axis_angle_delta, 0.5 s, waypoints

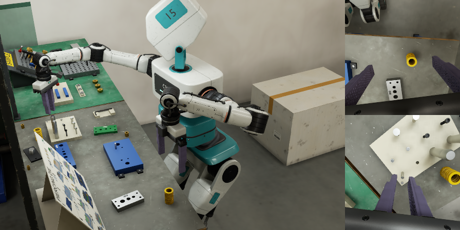R 551 -412 939, 0 0 -100, 83 55 0, 24. L 351 351 1018, 0 0 -100, 0 100 0, 128. Base. Camera 1066 1481 1994, -47 -73 -51, -84 55 -2

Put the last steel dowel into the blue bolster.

right position: 0.1 0.0 -4.2; rotation: -0.92 -0.38 -0.09 0.2
left position: 0.0 0.0 0.0
base: 0.0 0.0 0.0
